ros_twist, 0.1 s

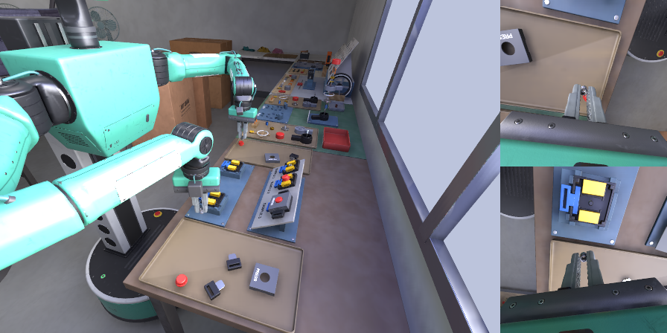R 472 -171 74, 0 0 -100, 94 35 0, 11. L 444 272 81, 0 0 -100, -100 -2 0, 11. Base. Camera 720 -558 521, -23 79 -57, 96 29 3

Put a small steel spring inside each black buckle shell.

right_twist: {linear: {x: -0.006, y: 0.138, z: 0.017}, angular: {x: 0.00, y: 0.00, z: -0.67}}
right_gripper: {position: 0.008}
left_twist: {linear: {x: 0.028, y: -0.227, z: 0.006}, angular: {x: 0.00, y: 0.00, z: 0.00}}
left_gripper: {position: 0.008}
cmd_vel: {linear: {x: 0.000, y: 0.000}, angular: {z: 0.00}}
